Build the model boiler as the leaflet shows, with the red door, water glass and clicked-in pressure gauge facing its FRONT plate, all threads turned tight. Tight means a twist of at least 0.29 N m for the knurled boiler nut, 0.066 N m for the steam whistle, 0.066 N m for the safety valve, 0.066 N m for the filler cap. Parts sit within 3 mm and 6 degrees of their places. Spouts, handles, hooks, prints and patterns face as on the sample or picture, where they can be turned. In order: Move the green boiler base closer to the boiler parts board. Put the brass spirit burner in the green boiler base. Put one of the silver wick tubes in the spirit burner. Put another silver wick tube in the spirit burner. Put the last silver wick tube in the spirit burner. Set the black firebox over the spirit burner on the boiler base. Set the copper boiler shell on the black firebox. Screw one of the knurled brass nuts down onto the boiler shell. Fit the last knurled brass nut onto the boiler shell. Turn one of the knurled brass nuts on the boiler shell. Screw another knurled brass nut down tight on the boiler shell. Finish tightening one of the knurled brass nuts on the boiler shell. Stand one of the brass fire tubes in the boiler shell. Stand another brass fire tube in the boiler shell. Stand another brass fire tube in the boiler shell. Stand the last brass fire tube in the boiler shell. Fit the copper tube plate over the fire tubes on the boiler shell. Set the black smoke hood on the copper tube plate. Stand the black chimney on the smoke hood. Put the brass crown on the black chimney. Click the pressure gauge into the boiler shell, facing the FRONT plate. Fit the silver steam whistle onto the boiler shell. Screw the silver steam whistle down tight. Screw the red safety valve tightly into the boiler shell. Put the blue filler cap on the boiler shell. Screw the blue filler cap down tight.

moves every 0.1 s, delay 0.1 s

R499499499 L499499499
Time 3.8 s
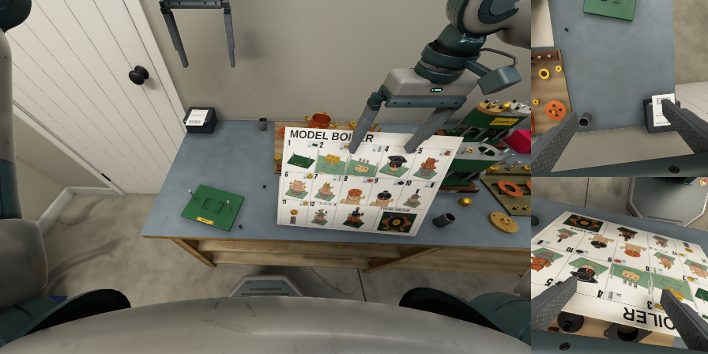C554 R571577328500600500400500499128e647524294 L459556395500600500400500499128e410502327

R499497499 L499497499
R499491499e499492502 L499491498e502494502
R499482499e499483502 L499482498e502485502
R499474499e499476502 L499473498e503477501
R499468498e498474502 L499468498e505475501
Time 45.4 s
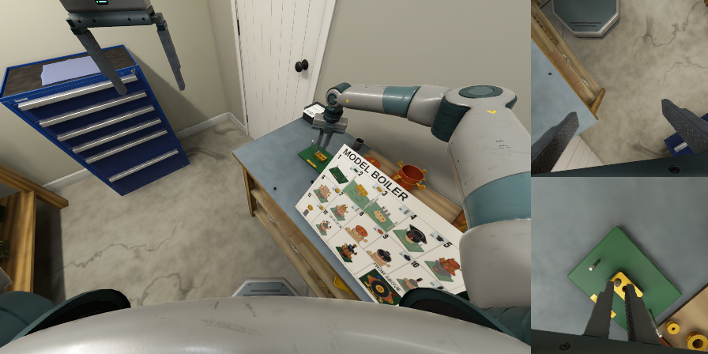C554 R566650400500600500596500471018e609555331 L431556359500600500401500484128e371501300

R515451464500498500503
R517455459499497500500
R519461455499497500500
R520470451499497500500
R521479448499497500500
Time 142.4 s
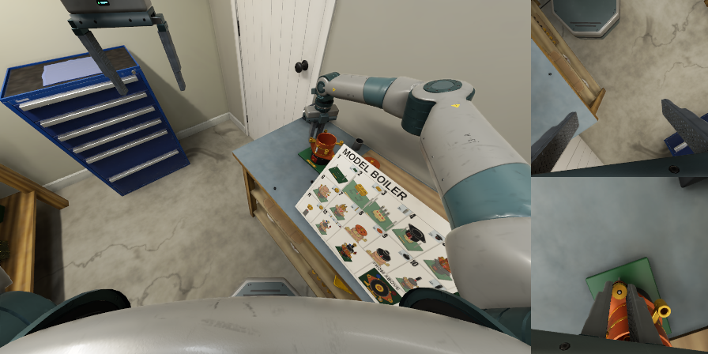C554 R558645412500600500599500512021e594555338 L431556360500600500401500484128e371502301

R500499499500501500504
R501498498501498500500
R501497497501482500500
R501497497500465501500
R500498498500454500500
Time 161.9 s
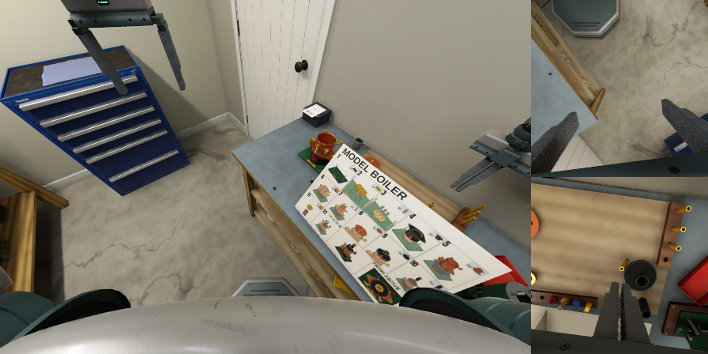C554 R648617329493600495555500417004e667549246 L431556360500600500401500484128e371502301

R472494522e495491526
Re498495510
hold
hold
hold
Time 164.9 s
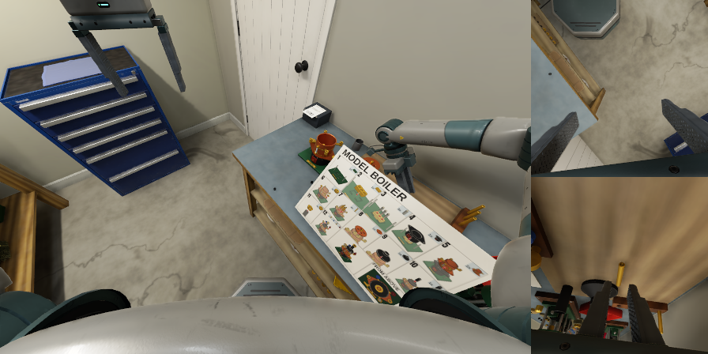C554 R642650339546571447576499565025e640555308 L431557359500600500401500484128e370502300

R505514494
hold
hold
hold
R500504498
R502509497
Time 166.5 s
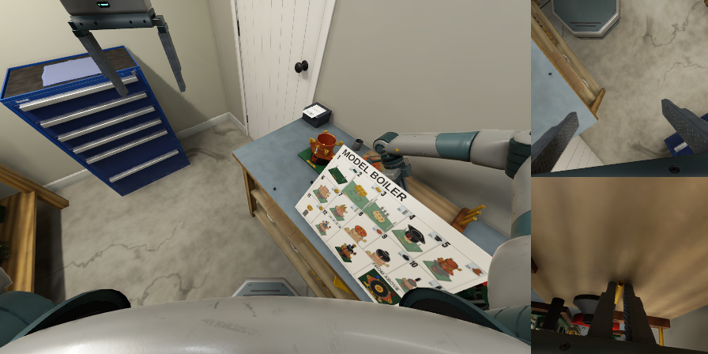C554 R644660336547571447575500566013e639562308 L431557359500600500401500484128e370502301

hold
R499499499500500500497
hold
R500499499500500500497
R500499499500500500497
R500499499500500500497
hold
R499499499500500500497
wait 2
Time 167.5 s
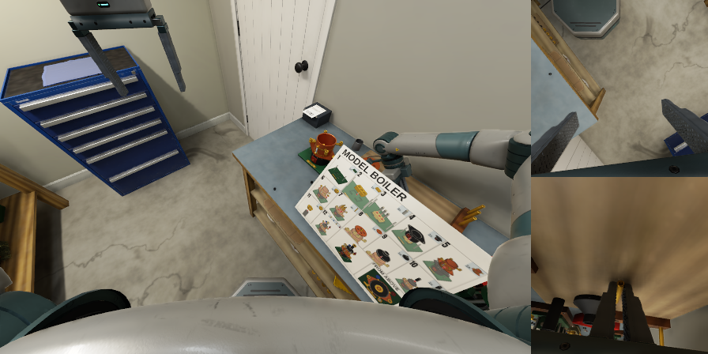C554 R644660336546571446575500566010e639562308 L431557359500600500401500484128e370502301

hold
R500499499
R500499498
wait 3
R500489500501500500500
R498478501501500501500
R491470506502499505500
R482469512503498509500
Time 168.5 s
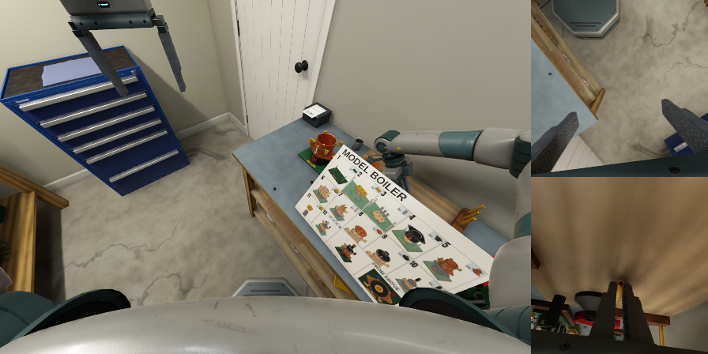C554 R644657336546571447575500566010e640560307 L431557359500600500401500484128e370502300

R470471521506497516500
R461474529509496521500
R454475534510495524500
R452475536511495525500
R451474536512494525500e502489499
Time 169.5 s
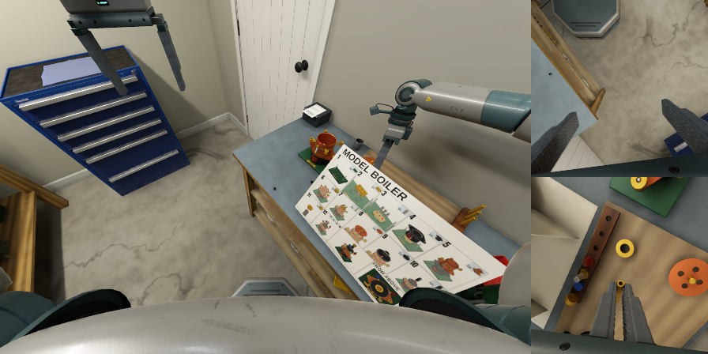C554 R608632364495597477555522581010e645548303 L431556359500600500401500484128e371502301

R450470537516494523500
R451470537517493523500
R451470537518494523500
R451469537518494523500
R451469536518494522500
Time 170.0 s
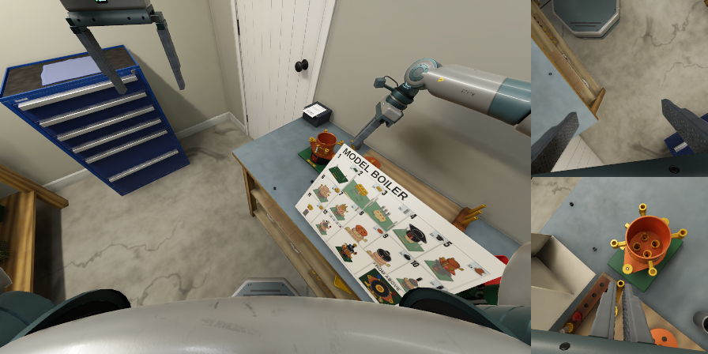C554 R587620380464593497540518590010e644549303 L431556359500600500401500484128e371501300

R453470535518495520500
R461477529516496517500
R470488522513497513500
R481506514508499509500
R489521507505500505500e495516504
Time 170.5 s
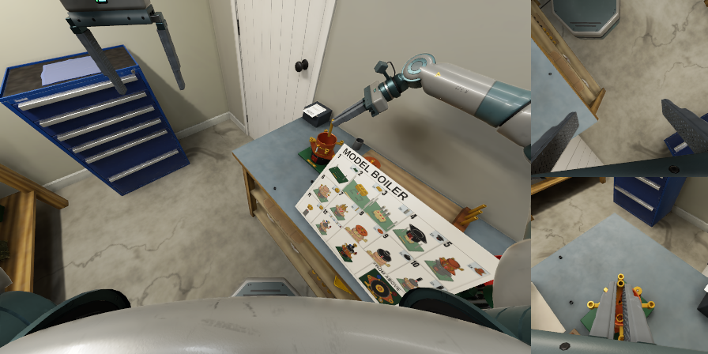C554 R566607396436575517528503596010e642555306 L431556359500600500401500484128e371501300

R495532502502500503500e495517503
R498537500
R499535499
R500529499
R500517498
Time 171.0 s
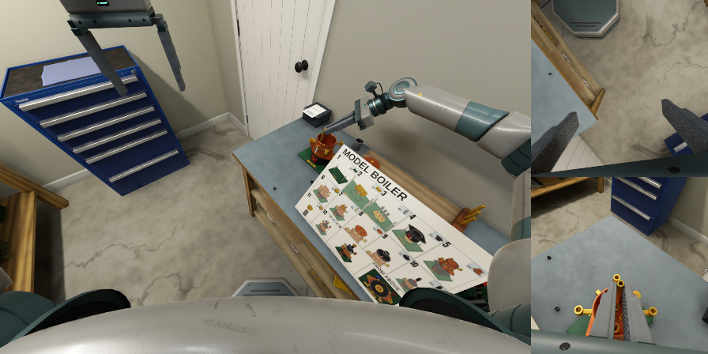C554 R563621399432571519527500596010e640563307 L431556359500600500401500484128e370502300

R500507498
hold
hold
R500500499
R500502500
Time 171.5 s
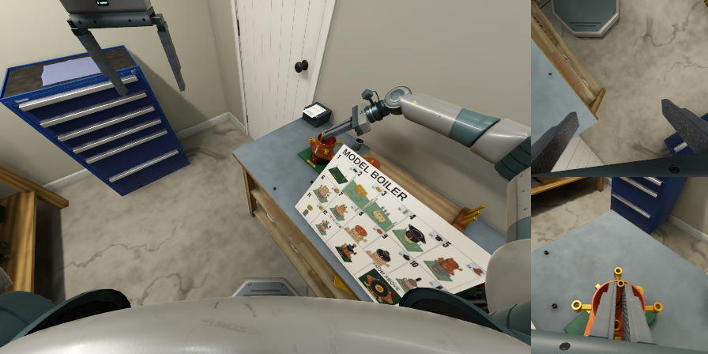C554 R563626399432570519528500596010e640566307 L431556359500600500401500484128e370502300

R500505499
R500506499
R500507499
R500507499
R499507499
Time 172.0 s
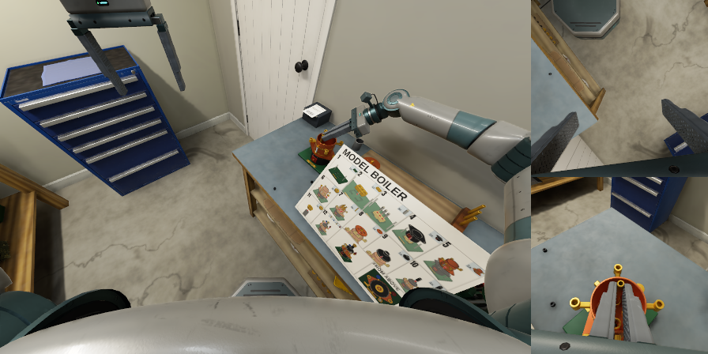C554 R563629399432571519528500596010e639567307 L431556359500600500401500484128e370502300

R499506499
hold
hold
hold
R500500499500500500505
hold
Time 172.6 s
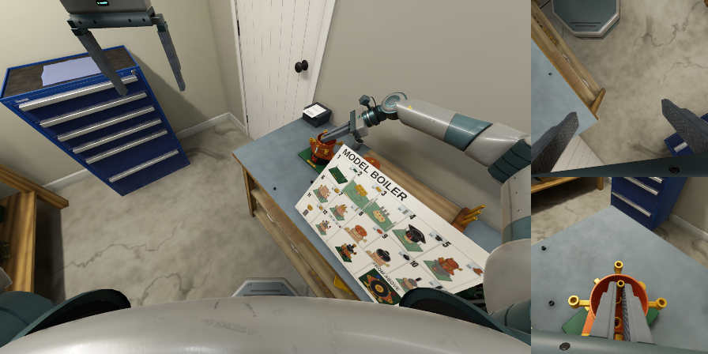C554 R563631399432571519528500596010e639568307 L431556359500600500401500484128e371502301

hold
hold
hold
hold
hold
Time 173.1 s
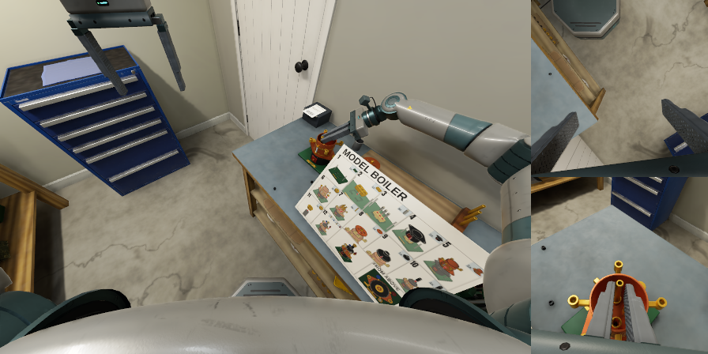C554 R563631399432571519528500596015e639568307 L431556359500600500401500484128e371502300

hold
hold
hold
hold
hold
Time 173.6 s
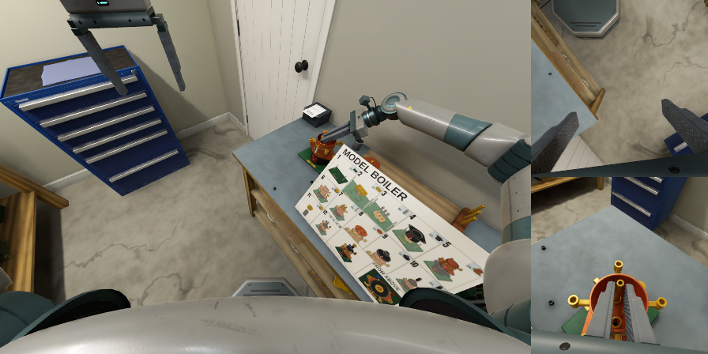C554 R563631399432571519528500596015e639568307 L431556359500600500401500484128e371502300

R500490498
R503480497501500499500
R510473493501500497500
R518473488500499495500
R531482481500498492500
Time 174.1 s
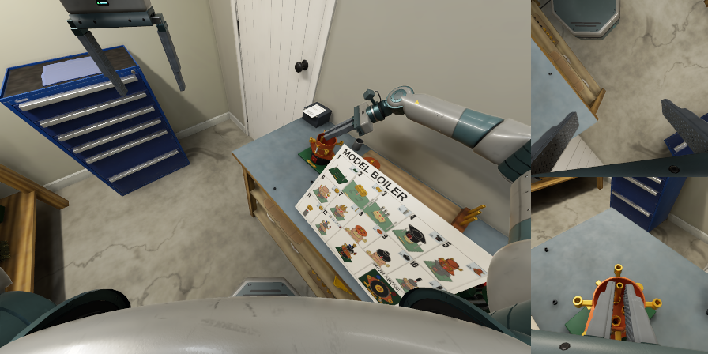C554 R566625397433572520528499596015e641565305 L431556359500600500401500484128e371502300

R542491475500498490500
R554500468500497487500e522483473
R562505464499497485503e522483471
R566507461499496484500
R567508461499496483500
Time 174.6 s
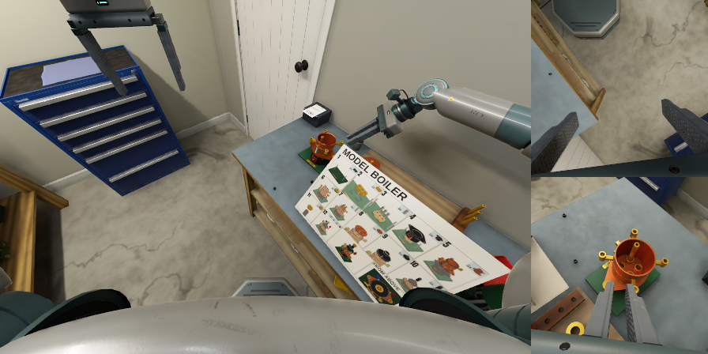C554 R585622387445582518524495597018e650557294 L431556359500600500401500484128e370502300

R567508461499496483500
R566507461498496483500
R567506461498496483500
R567506461498496483500
R567506461498496484500
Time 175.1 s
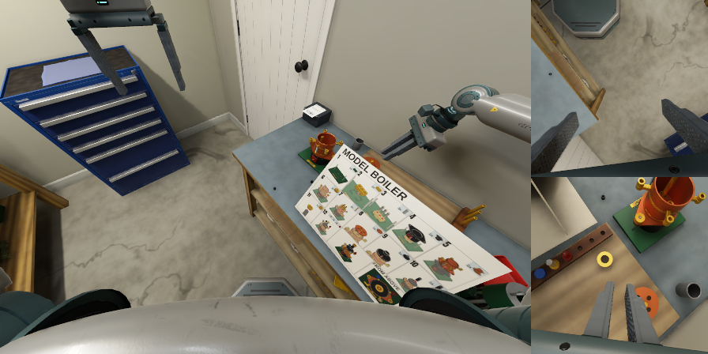C554 R619627368470594514515491598018e659553278 L431556359500600500401500484128e370501301

R567506461498496484503
R567506462497496484500
R567506461497496483500
R567505461497496483500
R567505461497496483500
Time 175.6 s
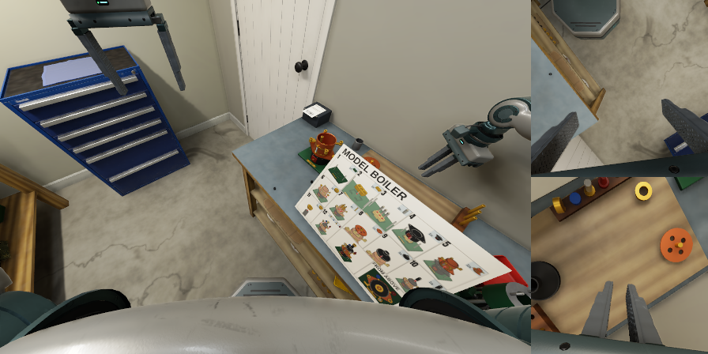C554 R651630350494599509506491599021e665552262 L431556359500600500401500484128e370502301

R567504461497496484500
R567504462496496484500
R566504462496496484500
R563504463496496484500
R554503468497496486500
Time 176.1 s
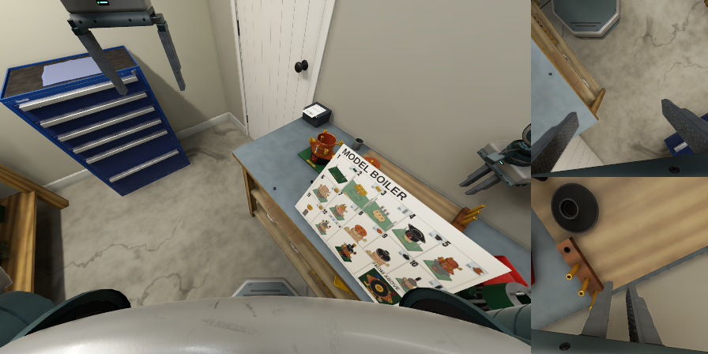C554 R682633333518598504498496600021e667551247 L431556360500600500401500484128e370502301

R543503474497497489500
R527506483498498493500
R514509491499499496500
R505508496
hold
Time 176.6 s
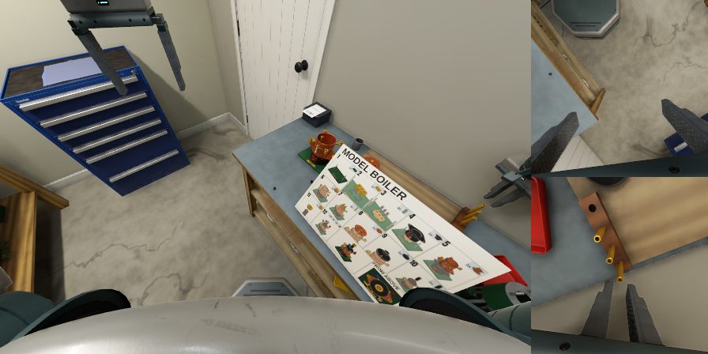C554 R697636325530595502494500600021e668551241 L431556360500600500401500484128e370502301

R500500499500500499500
R499498499
hold
R499499499
R499504499
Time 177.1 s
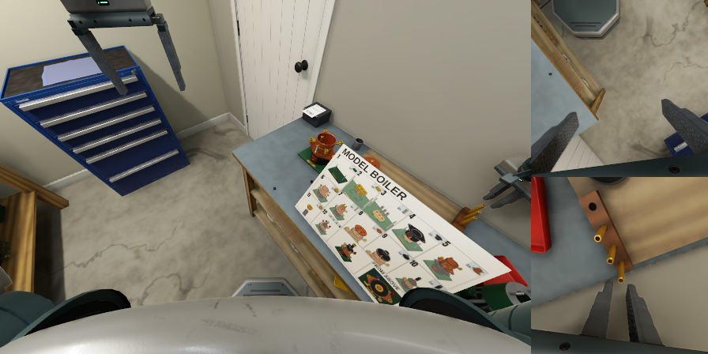C554 R697637324531595502494500600021e668551241 L431556360500600500401500484128e370502301

R499509499
R498514500
R499516500
R499515500
R499513499
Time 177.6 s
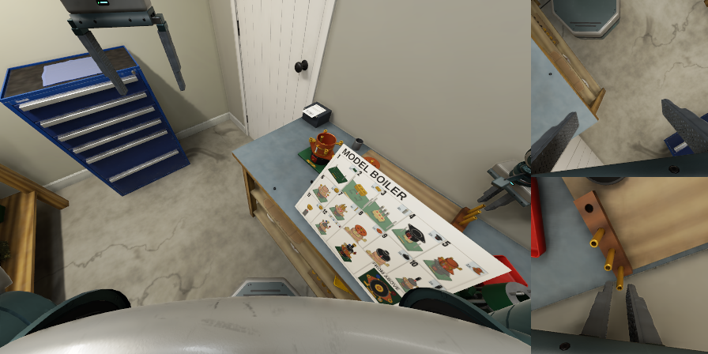C554 R697642325531595502494500600021e668551242 L431556360500600500401500484128e370502301

hold
R499502499501501500500
hold
R499498498500500500495
hold
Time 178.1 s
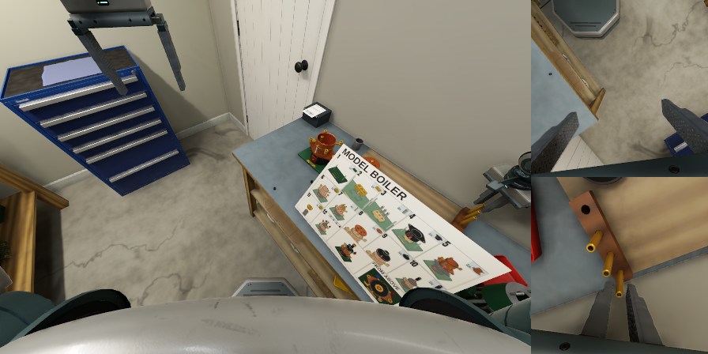C554 R697645324531595502495500600021e668552243 L431556360500600500401500484128e370502301

R499498499500500500495
R499499500500500500495
R499499500500500500496
R499499499500500500497
hold
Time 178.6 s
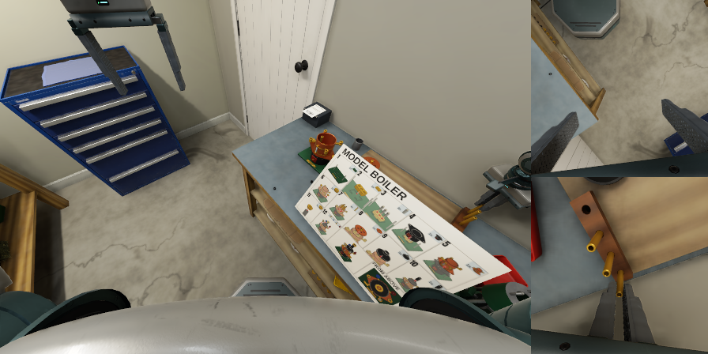C554 R697645324531595502494500600011e668552243 L431556360500600500401500484128e370502301

R499499499500500500497
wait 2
R499490499
R499480499
R499464499
R498454499
R493450502501502500500
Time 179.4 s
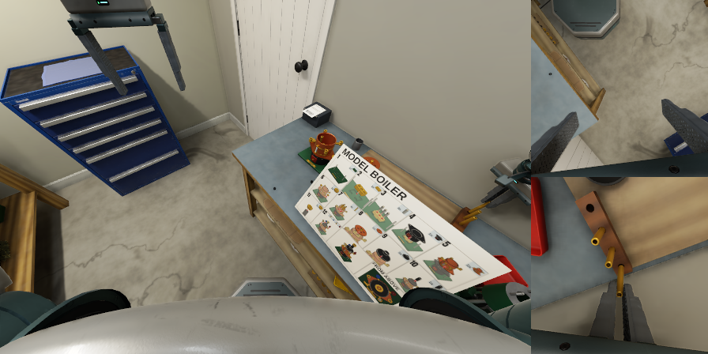C554 R697640324531595502494500600010e668551242 L431556360500600500401500484128e370502301

R485454506501505500500
R473464513500509501500
R461474520500512502500
R448483527500516503500
R439488531501520503500
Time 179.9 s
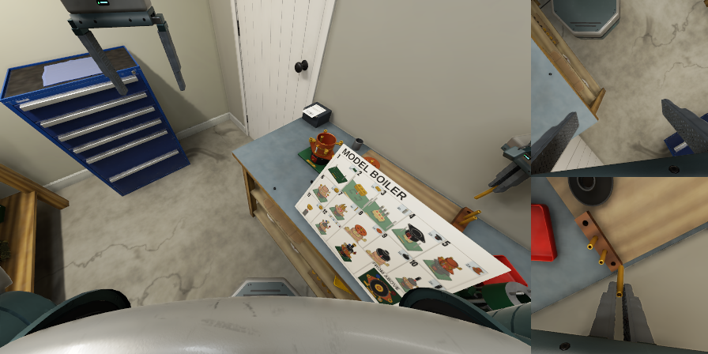C554 R689621329530595500504499600010e667550244 L431556360500600500401500484128e370502301

R434490533500521502500e491504555
R432491533500522502500e488502559
R431490534500522501500
R432490534500522501500
R432490534500522501500
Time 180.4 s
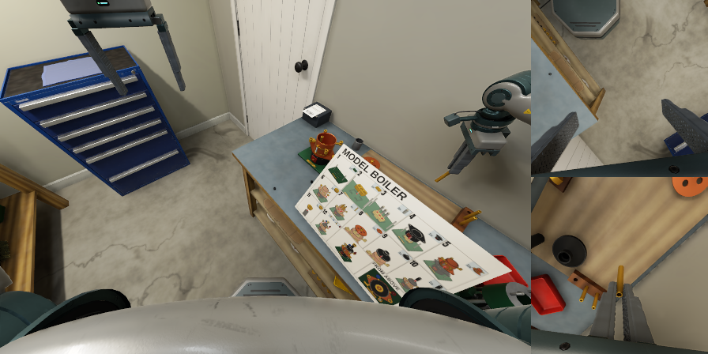C554 R660617344525596491536499593010e663551267 L431556360500600500401500484128e370502301

R432491534500522501500
R432491534499522501500
R431491534499522500500e464491561
R431491534499522499500e460479559 Le501501502
R432490533499522499500e456471556
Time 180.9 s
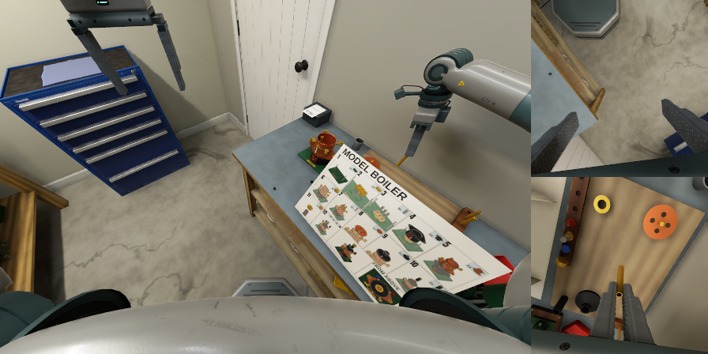C554 R629613360519596482566501575010e650552294 L431556359500600500401500484128e370501301

R432490533499522499500e451475555
R433489534499522498500e445478554
R433490534499522498500e443485549
R433491534499522499500
R433492534500521499500
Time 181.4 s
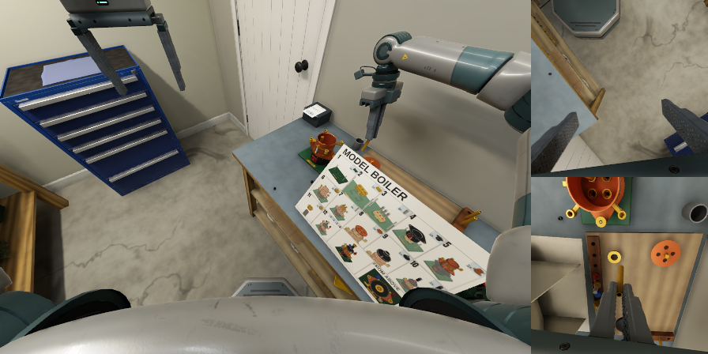C554 R595609378513595472590500544010e628541319 L431556359500600500401500484128e371501300

R436495532500520500500
R446503526501517500500
R459513520501513500500
R473528513500509500500
R484538508500506500500
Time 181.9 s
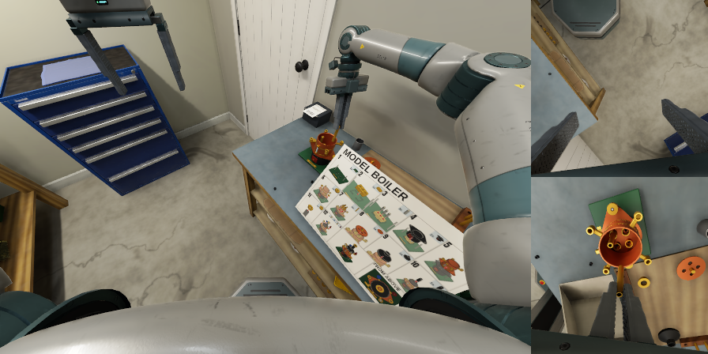C554 R570611391506595469598500518010e605542333 L431556359500600500401500484128e371501300

R493539503
R498532500
R500519499
hold
hold
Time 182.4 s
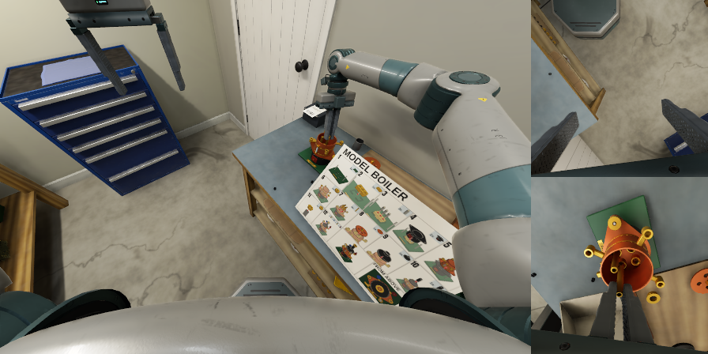C554 R567625392505595468599500514010e599550336 L431556359500600500401500484128e371501300

hold
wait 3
R501498498
R502498498
hold
hold
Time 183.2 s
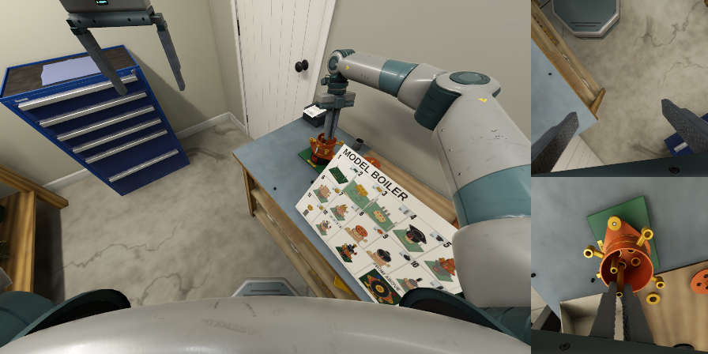C554 R567625392505595469599500514010e599551336 L431556359500600500401500484128e371501300

hold
R500501498
R500503498
R500506498
R500507499
R500508499
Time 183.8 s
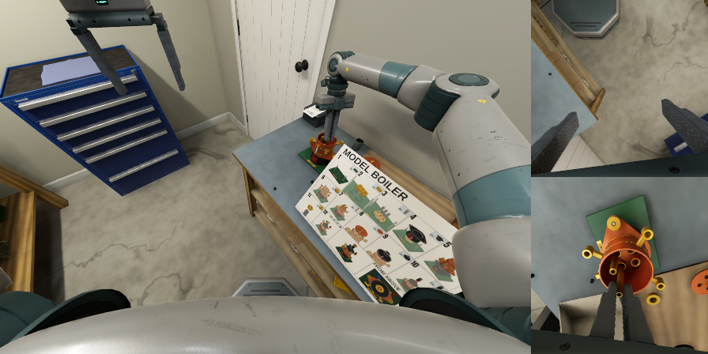C554 R567626392505595469599500514010e600551336 L431556359500600500401500484128e371501300

R500508499
R500507498
R500506498
hold
hold
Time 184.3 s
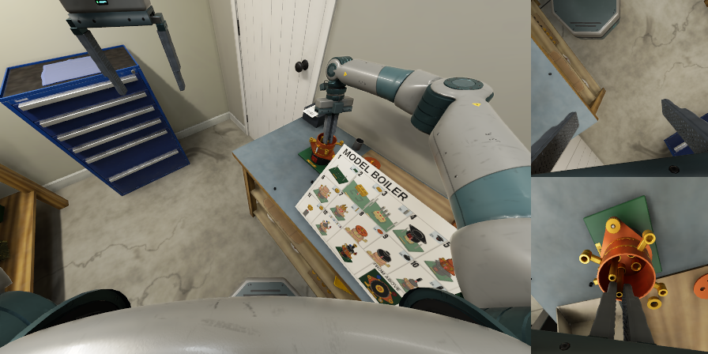C554 R567630392505595469599500514010e599553336 L431556359500600500401500484128e371501300

hold
hold
R500500499500500500505
hold
hold
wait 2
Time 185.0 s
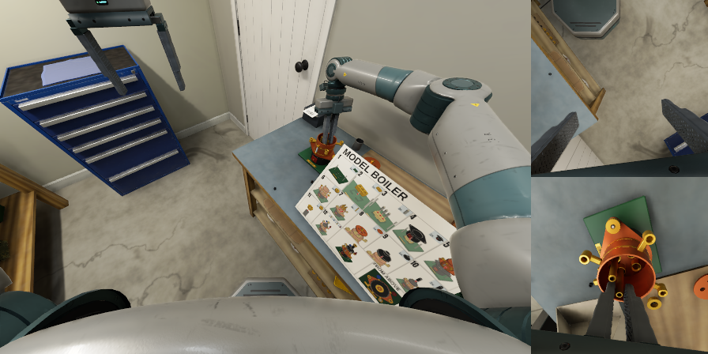C554 R567630392505595469599500514015e599554336 L431556359500600500401500484128e371501300

hold
hold
hold
R501490498
R503480497
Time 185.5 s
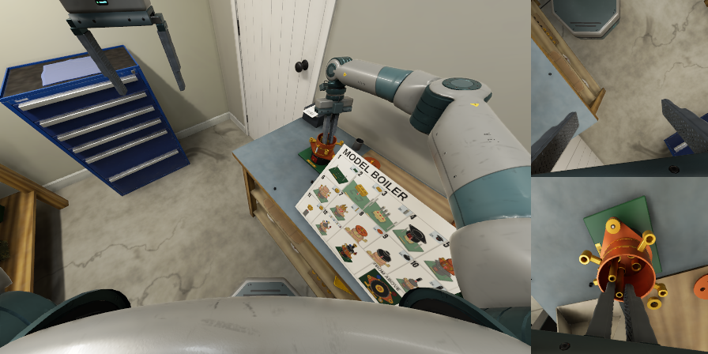C554 R567630392505595469599500514015e599554336 L431556359500600500401500484128e371501300

R507470495501499500500
R513469491501498501500
R522477485501498501500
R531489480501497501500
R544499473502495501500
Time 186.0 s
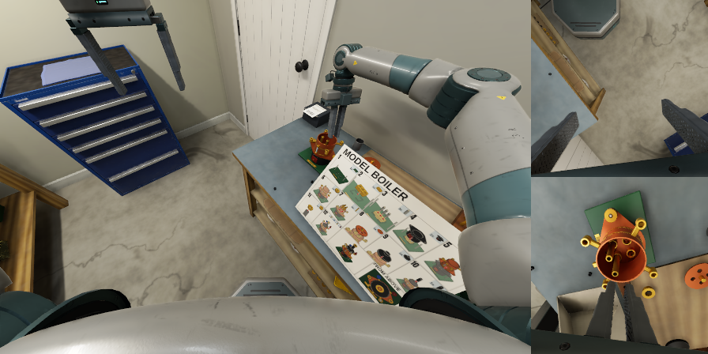C554 R571620390505595470599500516015e606548333 L431556359500600500401500484128e371501300

R554504466503493501503e554498468
R561506461503493502500e558498461
R564507460503493502500
R564507460502493502500
R564507460502492502500
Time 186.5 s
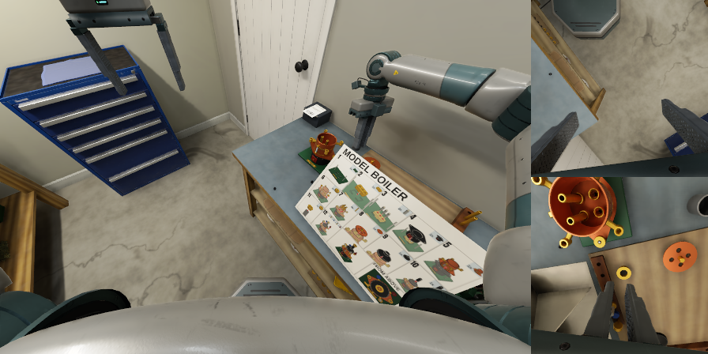C554 R595621375506597475597501526018e631546317 L431556359500600500401500484128e370502300

R563508460502492502500
R563508460503492501500
R563507460503492501500
R563507459503492501503
R563507460503493501500
